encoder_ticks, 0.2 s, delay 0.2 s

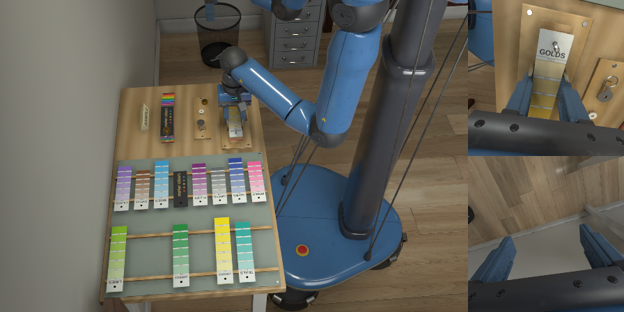R joints 33 15 98 0 -113 -33, 448 -455 94, 0 0 -100, 0 100 0, 94. L joints -38 -4 110 0 -106 -45, 337 17 29, 0 0 -100, 99 13 0, 38. Torso joints 695. Base. Camera 260 1079 1121, 5 -64 -77, -100 -6 -1
2424,2223,3159,2048,762,1672,94,1621,1997,3300,2049,847,1539,38,695,0,0,2048

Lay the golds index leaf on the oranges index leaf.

2424,2223,3159,2048,762,1672,94,1620,1997,3298,2048,849,1540,53,695,0,0,2048
